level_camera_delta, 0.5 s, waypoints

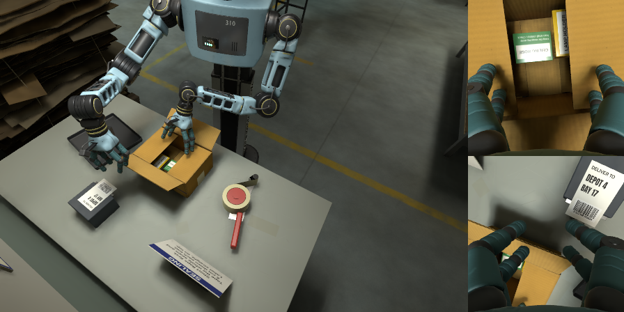R -378 708 495, 10 97 -23, -97 15 18, 44, tips 19 -30 131, 19 30 131, -19 30 131, -19 -30 131. L -197 786 671, -24 92 -32, -80 -1 60, 112, tips 19 66 131, 19 -66 131, -19 -62 133, -19 66 131. Base. Camera 914, 3 79 61, 100 -4 0

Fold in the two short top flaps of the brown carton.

R484562480508511516501t500500501i500500500m500499500r500500500 L500501500500500500500i500500500m500497498r500501500 B500500500
